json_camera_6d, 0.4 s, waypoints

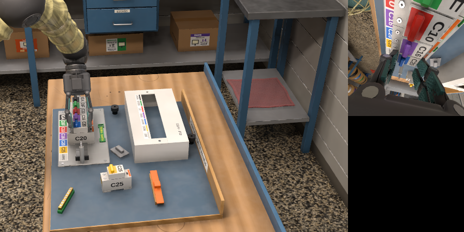R -288 18 1666, 8 100 -2, 98 -7 16, 44. Camera 1050, 4 -83 -55
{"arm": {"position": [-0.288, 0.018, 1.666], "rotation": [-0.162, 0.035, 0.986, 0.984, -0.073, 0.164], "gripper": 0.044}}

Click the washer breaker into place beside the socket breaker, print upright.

{"arm": {"position": [-0.288, 0.017, 1.667], "rotation": [-0.162, 0.035, 0.986, 0.984, -0.073, 0.164], "gripper": 0.057}}
